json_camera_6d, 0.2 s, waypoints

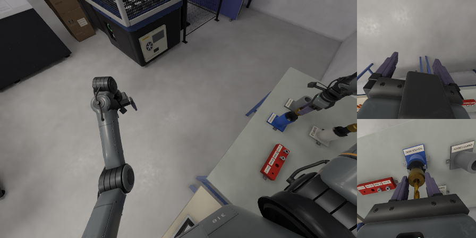R 732 -53 697, 0 43 90, 72 -62 30, 43. L -292 -42 663, 0 43 90, 89 -41 19, 94. Camera 801, 0 -43 -90
{"right": {"position": [0.732, -0.053, 0.697], "rotation": [-0.690, -0.652, 0.314, 0.723, -0.624, 0.296], "gripper": 0.043}, "left": {"position": [-0.292, -0.042, 0.663], "rotation": [-0.452, -0.805, 0.385, 0.892, -0.408, 0.195], "gripper": 0.094}}

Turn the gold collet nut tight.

{"right": {"position": [0.731, -0.053, 0.697], "rotation": [-0.328, -0.855, 0.402, 0.945, -0.299, 0.135], "gripper": 0.033}, "left": {"position": [-0.292, -0.042, 0.663], "rotation": [-0.452, -0.805, 0.385, 0.892, -0.408, 0.195], "gripper": 0.094}}
